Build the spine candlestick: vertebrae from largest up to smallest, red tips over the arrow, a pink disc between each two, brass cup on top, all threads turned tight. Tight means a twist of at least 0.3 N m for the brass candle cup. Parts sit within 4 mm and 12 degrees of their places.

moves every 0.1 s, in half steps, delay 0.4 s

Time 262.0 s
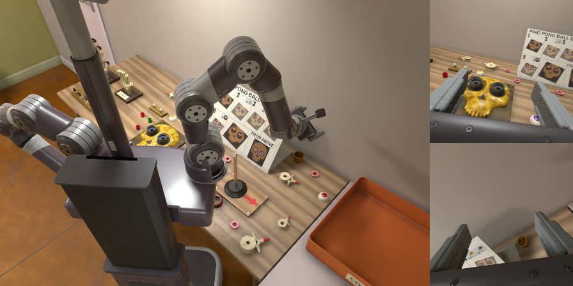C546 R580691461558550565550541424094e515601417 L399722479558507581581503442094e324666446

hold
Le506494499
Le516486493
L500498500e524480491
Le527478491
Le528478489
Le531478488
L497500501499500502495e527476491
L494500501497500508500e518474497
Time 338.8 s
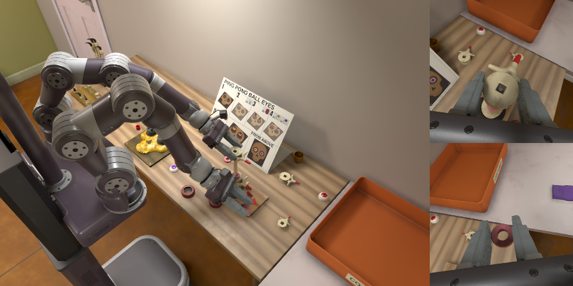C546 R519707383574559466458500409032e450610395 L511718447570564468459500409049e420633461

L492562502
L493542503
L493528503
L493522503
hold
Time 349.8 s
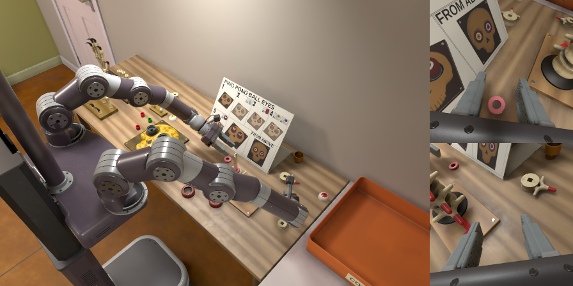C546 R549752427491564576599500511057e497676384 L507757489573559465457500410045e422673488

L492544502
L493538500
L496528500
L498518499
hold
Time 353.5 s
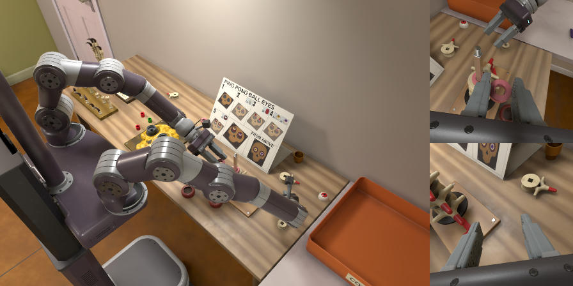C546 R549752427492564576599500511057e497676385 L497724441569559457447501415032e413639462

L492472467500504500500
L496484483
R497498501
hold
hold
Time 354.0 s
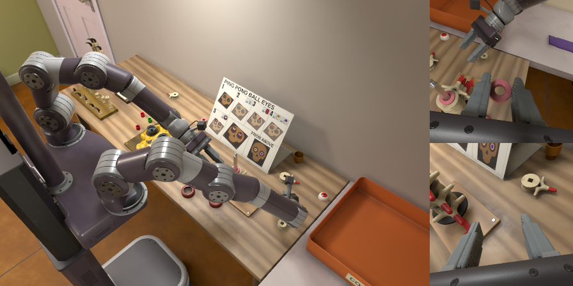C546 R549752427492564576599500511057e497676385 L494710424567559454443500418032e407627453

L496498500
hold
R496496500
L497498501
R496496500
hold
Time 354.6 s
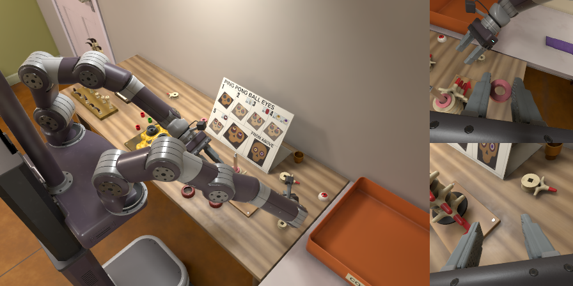C546 R549752427492564576599500511057e497676385 L494709422566559453442500418032e406626453

hold
B500499501
B498494507
B496484520
B494472535
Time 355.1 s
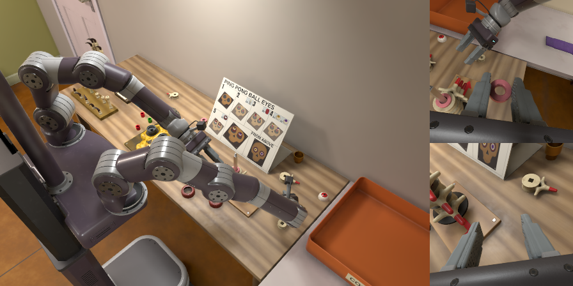C546 R549752427492564576599500511057e496676385 L494709423566559453442500418032e406626453

B492461547
B490452557
B489446566
B488442571
B488441572
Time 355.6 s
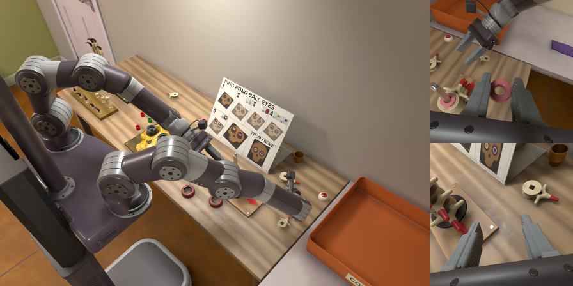C546 R551752432486564575598500518057e501676385 L497709424570558458449500414032e407626448

B489442571
B490446566
B490451559
B492460549
B494470537
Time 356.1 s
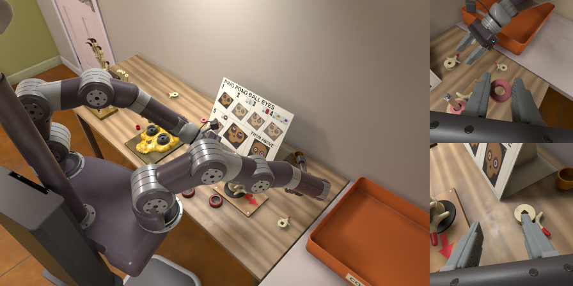C546 R559752449467564569590500543057e522676391 L509709427578559477472500404032e415626429

B496482523
hold
hold
hold
hold
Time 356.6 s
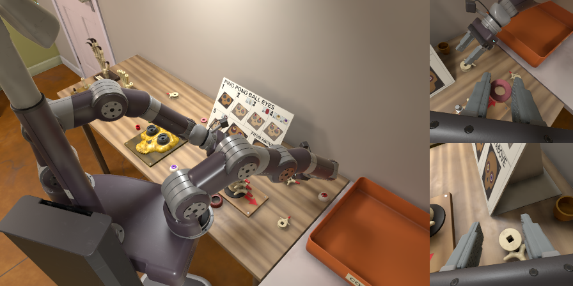C546 R563752463455564562581500559057e537675400 L517709432581559492490500400032e425626416

hold
hold
hold
hold
hold
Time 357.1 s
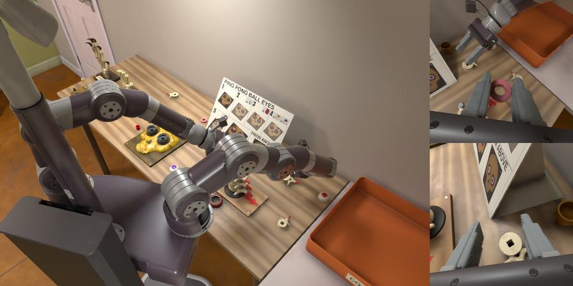C546 R562752464455564562581500559057e538675401 L517709433581558493491500400032e426626415

hold
R501512498500498500500
R503526499500494500500
R504538500500494500500
R503546502500494500500
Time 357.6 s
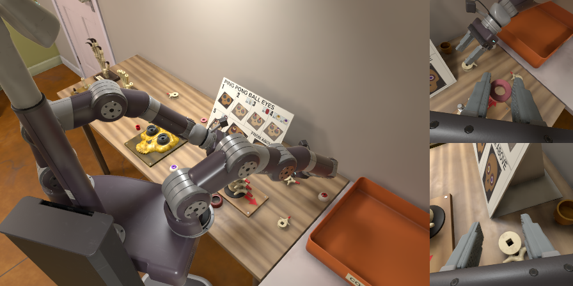C546 R562752464455564562581500559057e538675401 L517709433581559493491500400032e426626415

R502546501
R498540499e508534505 Le502498501
R498528499501500498500
R498518499
hold
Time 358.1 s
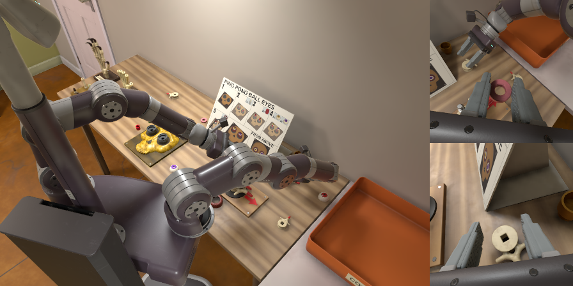C546 R563762465451564559577501563057e540686402 L517709433581559493491500400032e426626415

R497500498
hold
hold
R498496499500500500495
Re503496502 Le502498501
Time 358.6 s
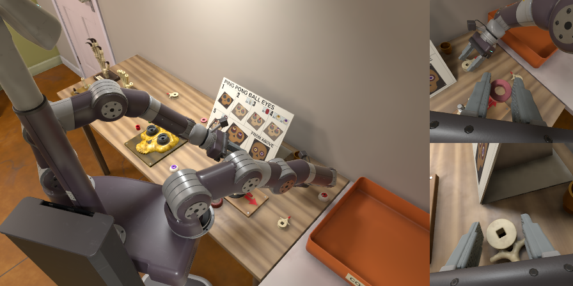C546 R564768465451564559577500563057e540693403 L517709433581559493491500400032e426626415

R497498498500500500495
hold
R497496498500500500495
R498496499
R498496499500500500495
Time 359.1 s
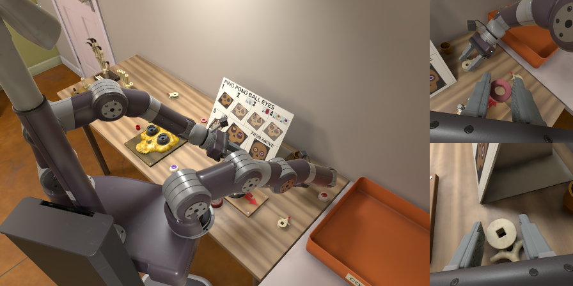C546 R563768465451564559577500563047e541693403 L517709433581559493491500400032e426626415

hold
R497494498500500500495 L494498501
R497480498 L487498513500496500500
R496462500 L478498531500492500500
R488442497 L463498555500486500500
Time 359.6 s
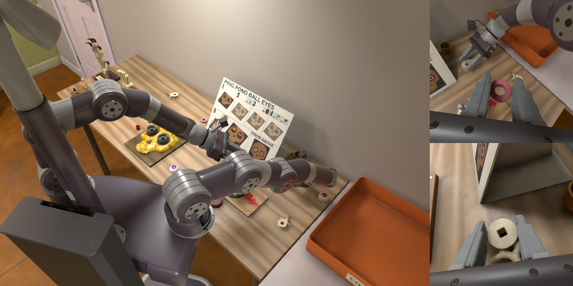C546 R564768465451564559577500563043e541692403 L517709433581559493491500400032e426626415

R475426491500502500500 L452498574500480500500
R456416487500504500500 L443498587500478500500
R441412482500504500500 L441498595502476501500
R431414478500504500500 L440498597502474501500
R429416477499506502500 L437498597502474501500
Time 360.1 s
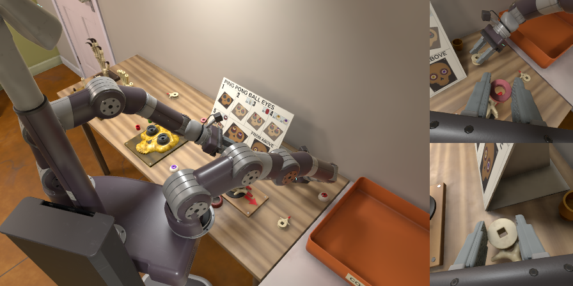C546 R562759464452564560578500563043e541683403 L512709442581559499499500400032e424625417

R429416477501506503500 L437500597500474500500
R429416477501504503500 L439500599500474500500
R431418478499504502500 L444498590502476501500
R430418480499504502500 L449498579502478501500
R429420477501506503500 L461498558502484501500
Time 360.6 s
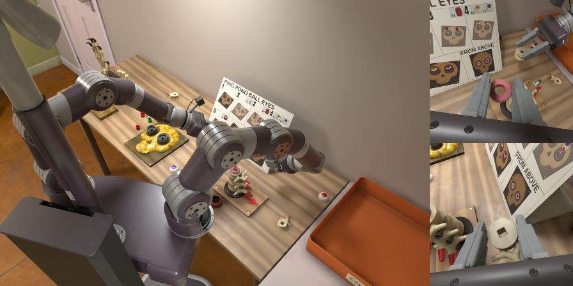C546 R546737459457565563582499557043e532651400 L496709468579559516520500402032e417625424

R428422476501506503500 L474496538501490498500
R421432475500506500500e428432467 L487496518501494498500
R413444474500506500500 Le497504498
R405462471499508502500 L498498499
R401480469501508503500
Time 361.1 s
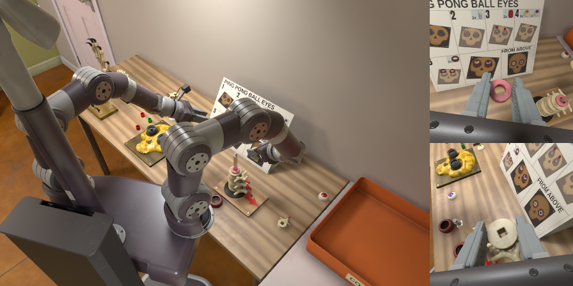C546 R528716454461564566586500552043e515628393 L484709488575559530537500407032e412626431

R407488471502508501500
R419492475499508502500
R439496481499506502500
R459496486
R479496492
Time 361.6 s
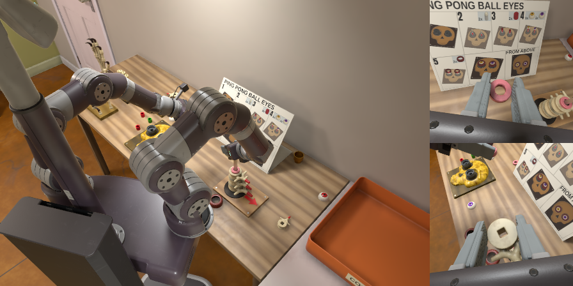C546 R504705447466564569589499545043e495612383 L483709490575558532539500408032e411627432

R493498496500500500500
hold
hold
hold
hold
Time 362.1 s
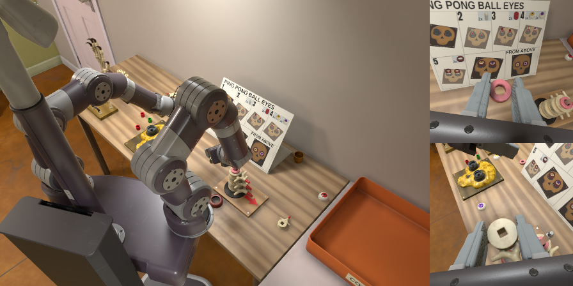C546 R493705443468564570591500541043e491605382 L483709490575559532539500408032e411627432

R510500504e518498513 Le500502500
R524502510
R541506518
R552508523
R556508523
R555508522
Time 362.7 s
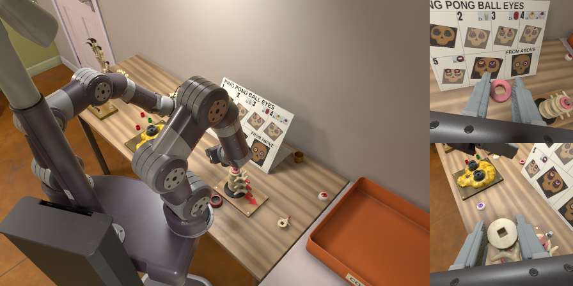C546 R494705444468564570591500541043e492604384 L483709490575559532539500408032e411627431

R542504516
R526504511
R511510505
R503518499
R498522499
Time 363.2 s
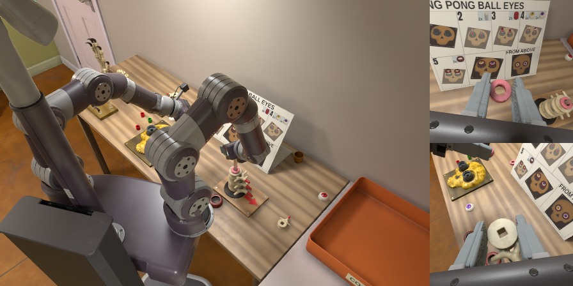C546 R507707450468564569591500542043e503608390 L483709490575559532539500408032e411627431

R497522498
R498512499
hold
hold
hold
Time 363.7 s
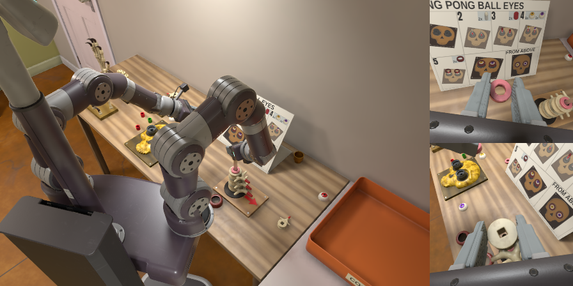C546 R511712451468564570591500541043e507612392 L483709490575559532539500408032e411627431

R497516498
R498536499
R500556500
R499568497
R498560496
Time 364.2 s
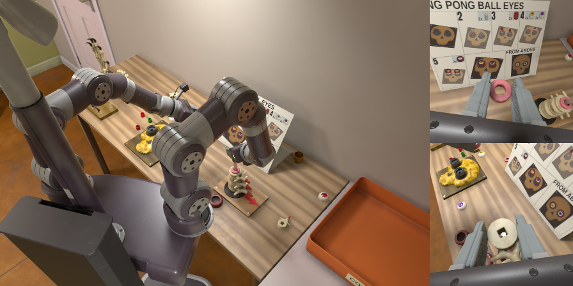C546 R511714451469565570591500541043e507613393 L483709490575559532539500408032e411627431

R498544496
R497530498e503530502
R497520498
R497508498
R498500499502500501514
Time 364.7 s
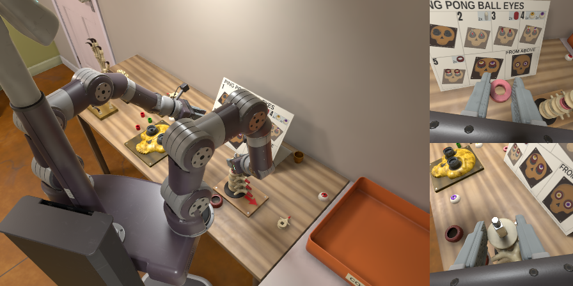C546 R511729451468564569591500542043e514625398 L483709490575559532539500408032e411627431

hold
R498498499500500500500
hold
R497498498
hold
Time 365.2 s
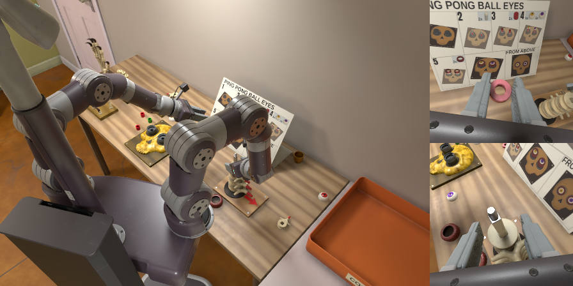C546 R511733451468564570591500541057e515630399 L483709490575559532539500408032e411627431

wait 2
R504486486 L506498483500504500500
R511474471 L519498462500508500500
R519462462 L534496438500514500500
R525458459 L544498421500518500500
R540466478 L553498408500522500500
R554480503502500501495 L557498401500524500500
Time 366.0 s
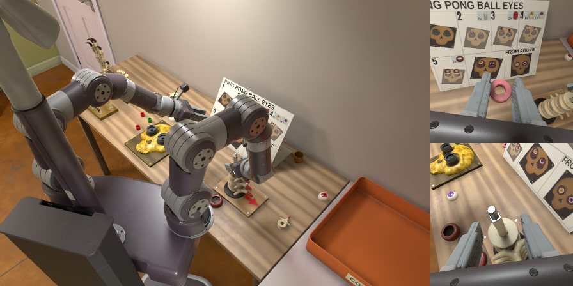C546 R512732450468564570591500541057e515629398 L484709489575559531538500407032e411627431

R572494533503502502500 L560500400500526500500
R580502557 L560500400498526499500
R574506574503502499500 L558498399498526499500
R562510586504504500500 L555498400498526499500
R546510597504504500500 L549498406500524500500
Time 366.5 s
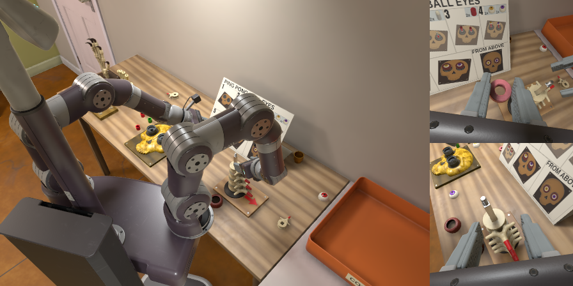C546 R521724444468564570591500541052e518623391 L496709467579559518522501402032e415626423

R533510603504504500500 L545498417500520500500
R516510599504504500500 L532498437498516499500
R502508588504504500500 L519498458498512499500
R496504568 L508496479
R494500543
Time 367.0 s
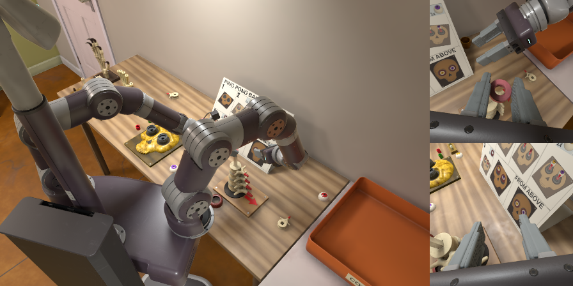C546 R540727464468561573592501540052e526633401 L512709441581559500500501400032e422626416

R495498520 L498498496
R497498505501502498500
hold
hold
L497498501
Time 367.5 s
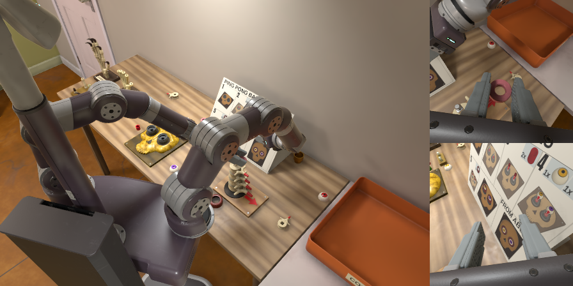C546 R542729485469559574592501538052e526641412 L517709432580559493491500400032e426627414

hold
L493500507
L488502523
L483506543
L477510559
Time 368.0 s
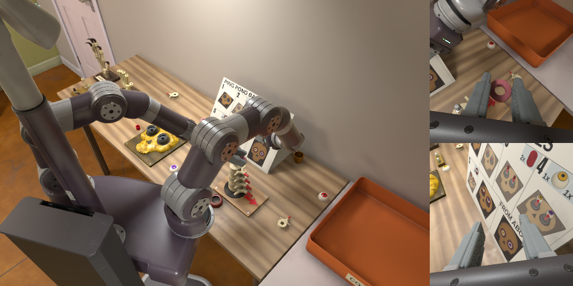C546 R541729486470559575593500537052e526642413 L517709432580559493491500400032e426627414

L476510561
L480508547
L488510528
L492516509
L496522500
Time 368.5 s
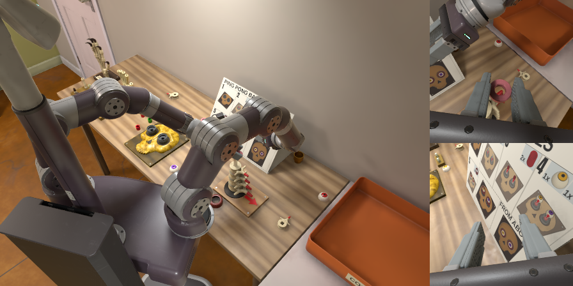C546 R541729486470559575593500537052e526642413 L514711442580559492491500400032e426628419

L499524497
L498518499
hold
L497498498
hold
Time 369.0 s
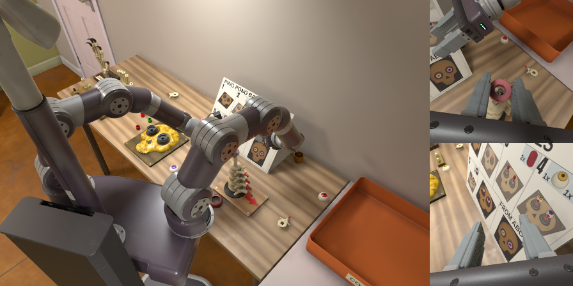C546 R541729486470559575593500537052e526642413 L512716448580559493491500400032e426631424

hold
hold
L498512499
L498528499
L497542498
L496550500
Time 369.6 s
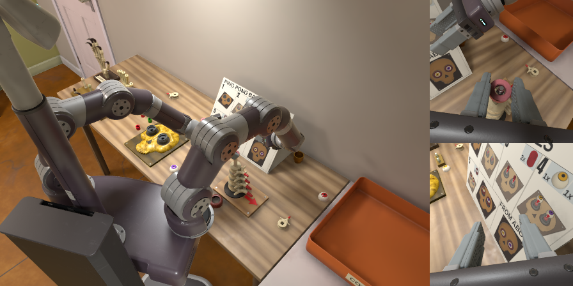C546 R541729486470559575593500537052e526642413 L512717448580559493491500400032e427633424

L496540500
L496528500
L496520500
L496516500
L496510500
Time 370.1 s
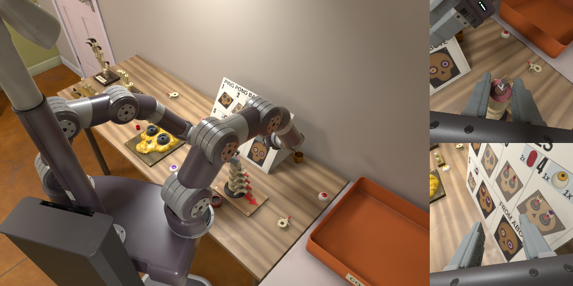C546 R542729486470559575593500537052e526642413 L512726447581559492491500400032e429639426

L496502500500500500514
hold
hold
hold
hold
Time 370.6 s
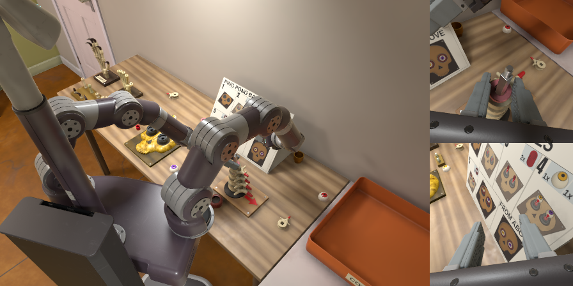C546 R542729486470559575593500537052e526642413 L512732447581559493491500400032e430644427

hold
hold
L484488499
L471476501
L456464503
L445458508
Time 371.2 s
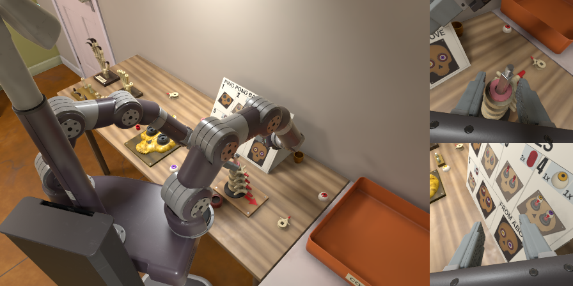C546 R542729486470559575593500537052e526642413 L512732448581559493491500400046e430644427

L441470527502496501500
R496498500 L442484548500490500500
R481502505500496500500 L441498569500486500500
R461508509500492500500 L441510583500484500500
R436514516500486500500 L442516589500482500500
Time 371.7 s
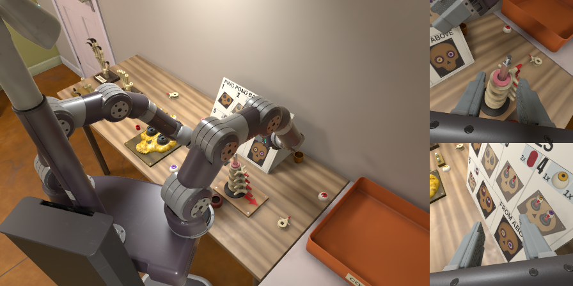C546 R541729486470559575593500537052e526642413 L502724450581559493492500400046e423637426

R415518520500482500500 L445518593500482500500
R401522523502478501500 L445520593502482501500
R395524524502476501500 L445522593502480501500
R393524525501476498500 L445520593500480500500
R391524524501476498500 L446520591500480500500
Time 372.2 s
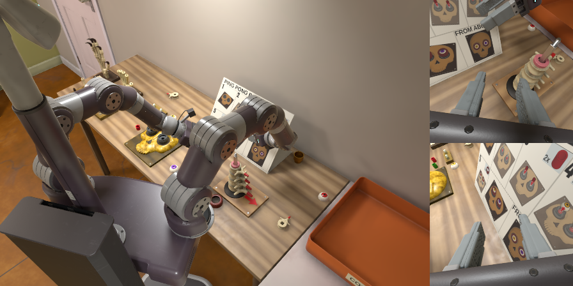C546 R531732489464559572590500544052e523643415 L487726470581558504506500400046e416636433

R391524524500476500500 L446522591502480501500
R394524526502476501500 L446522591502480501500
R403522524502478501500 L447520592502480501500
R413520519500480500500 L449520590502480501500
R436514512500486500500 L451518583500482500500
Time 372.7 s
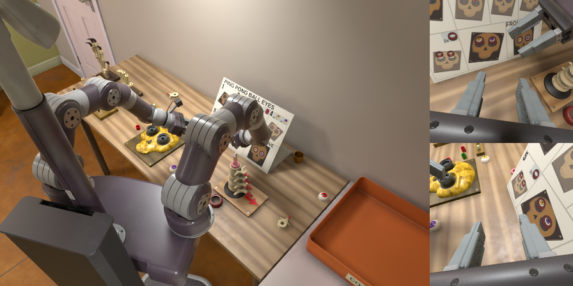C546 R503739497449559563578500563052e513647425 L474732495579559518522499403046e409643445

R460508508502490501500 L457516570500484500500
R479502503 L468510551502488501500
L479506534502492501500
L490502515
hold
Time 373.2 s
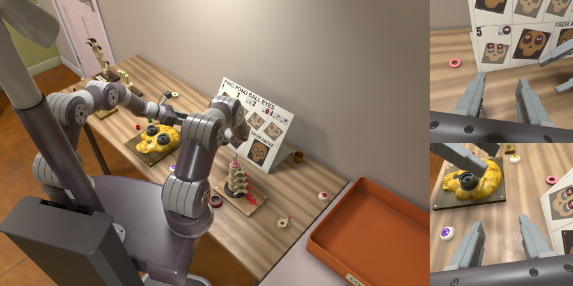C546 R480745503439559553566500575052e502654433 L460737519575559530538499407046e403652455

L498498499
hold
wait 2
R501498498
hold
R501500498
